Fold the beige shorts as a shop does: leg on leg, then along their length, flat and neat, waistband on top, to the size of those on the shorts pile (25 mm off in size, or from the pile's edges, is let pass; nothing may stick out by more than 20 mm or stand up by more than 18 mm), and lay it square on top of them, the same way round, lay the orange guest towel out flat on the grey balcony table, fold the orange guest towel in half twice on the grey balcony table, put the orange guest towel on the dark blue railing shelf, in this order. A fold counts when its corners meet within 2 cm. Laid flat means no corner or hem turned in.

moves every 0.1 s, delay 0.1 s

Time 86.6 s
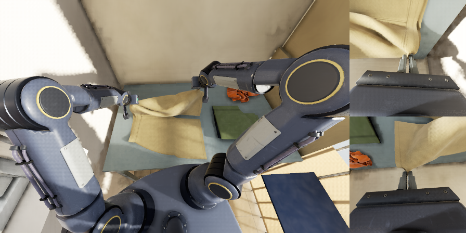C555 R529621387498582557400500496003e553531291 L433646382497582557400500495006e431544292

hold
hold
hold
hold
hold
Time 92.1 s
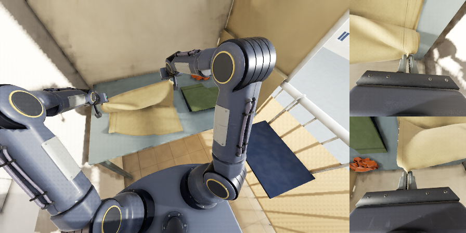C555 R487623407481579558405500469003e530537313 L386648384481579558405500469006e411550292

R512513474502500501500 L503507482502500501500
R511514478 L503507484502500500500
R508512482501500500500 L502507487
R506509487 L500506491501500501500
R505506491 L500504494
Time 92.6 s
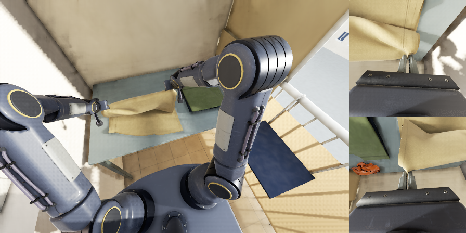C555 R492629396480577561405499469004e530534306 L388652376481577561405501470006e414548291

R503503495
L500500498500499500500
R501499499501500499500
hold
hold
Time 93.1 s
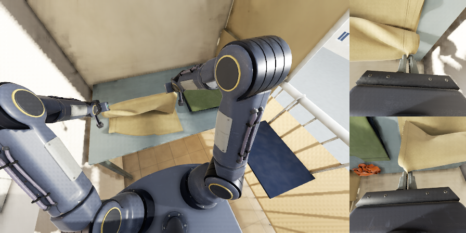C555 R493631394480577561405500469004e529534304 L388653375481577561405500470006e415548291

hold
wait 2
R501495502 L498498500
R500491505 L498496501
R498485508 L498493503
R497481511 L498492505
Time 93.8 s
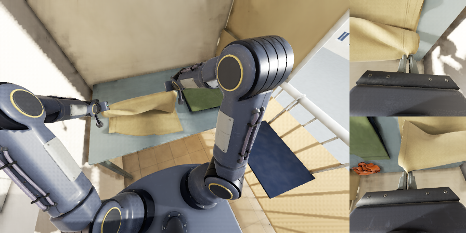C555 R492628395480577561405500469004e529533304 L388652376481577561405500470006e415547291

R496478516 L497490506
R495477520 L496489508
R494481523 L496490509
R493487525 L496492510
R492492526 L496494510
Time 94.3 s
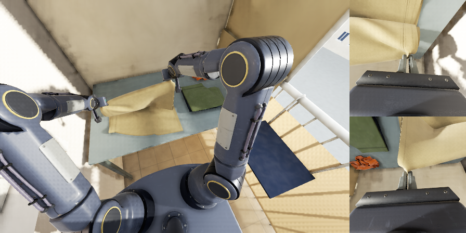C555 R489619406480577561405500469004e532535308 L387647380481577561405500470006e413547290

R492493528 L495494510
R492494530 L495495510
R492496530 L496496510
R492497528 L496497509
R493497523 L497498508
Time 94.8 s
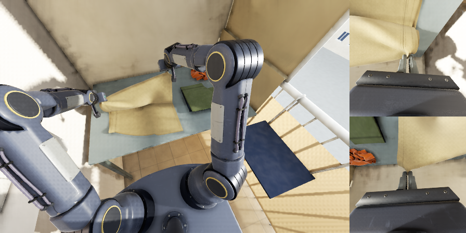C555 R484617421480577561405500469004e528541318 L385645386481577561405500469006e411549291

R495497517 L498498505
R497498512 L498498503
hold
hold
hold
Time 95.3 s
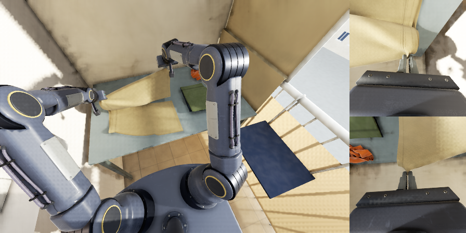C555 R482616428480577561405500469004e525545324 L384644388481577561405500469006e411551292

hold
hold
R502501499 L500501499
R502505498501500501500 L500504497501500501500
R503509496503500501500 L501507495502500501500
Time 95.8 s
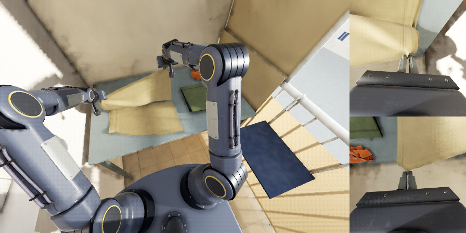C555 R482617428480576561405500469004e525545324 L384645388480576561405500469006e411551293

R504512494503500501500 L501509494503500501500
R505515490504500501500 L502510493504500502500
R505517487504500501500 L503511491504500502500
R506517485504500501500 L503510490504499502500
R506517484504500501500 L502509490504499502500
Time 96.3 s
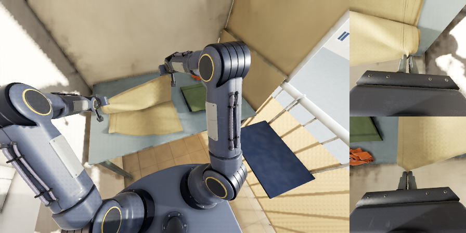C555 R484625423478572566405500469004e524544322 L385650385479572566405500470006e414551295

R507517483505500501500 L503509490504500501500
R507517481505500501500 L503509490504500501500
R506516480504500502500 L503508490504500502500
R506516481504501502500 L503507490504500502500
R506517482504500501500 L503507491504500501500
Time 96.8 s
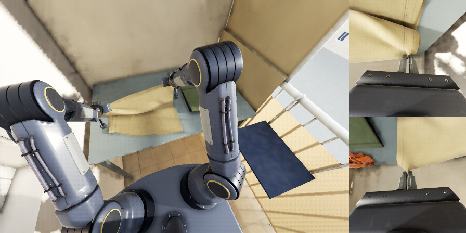C555 R487635413476565572405499469003e518542317 L386656380477566572405500469006e419552298

R506516483504500501500 L502507491504500501500
R506517482504500501500 L503508491504500501500
R506517482504500501500 L503508491504500502500e509507510
R506517482503500501500 L503507491503499502500e509508510
R506517482503500501500 L504507492503500501500e505508509
